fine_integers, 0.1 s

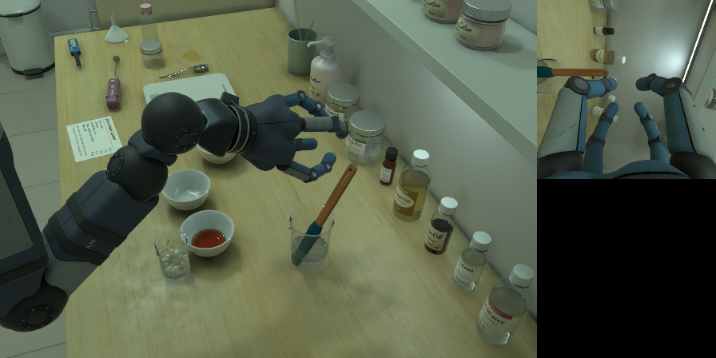R 405 100 267, 87 22 -44, 48 -59 66, 42, tips 0 -29 146, 29 0 147, 0 29 146, -29 0 146. Base. Camera 137 -450 723, 24 71 -66, 95 -31 0
40489,10012,26664,21024,12327,14590,4199,0,-2915,14641,2908,33,14650,-12,2884,14624,-2897,29,14629,0,0,0

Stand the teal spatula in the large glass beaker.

40490,10010,28465,21018,12318,14585,4189,0,-2851,14650,2920,43,14646,-45,2936,14601,-2909,19,14624,-12,2,0
